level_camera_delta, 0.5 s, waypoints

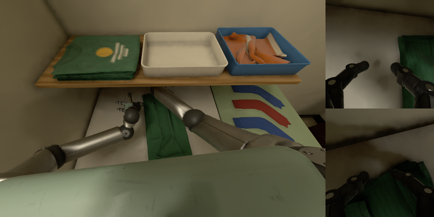R -22 691 605, 17 87 47, 98 -9 -18, 34, tips 0 -27 145, 23 102 129, 0 25 146, -23 103 129. L -194 637 421, -19 64 74, 98 8 18, 34, tips 0 27 145, 23 -103 129, 0 -25 146, -23 -102 129. Base. Head -6 59. Camera 1486, 0 86 52, 100 0 0

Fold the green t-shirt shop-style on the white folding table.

R519473487500482502499t500499500i500500500m500500500r500500500 L500500500500500500501t500500500i500500500m500500500r500500500 B500500500
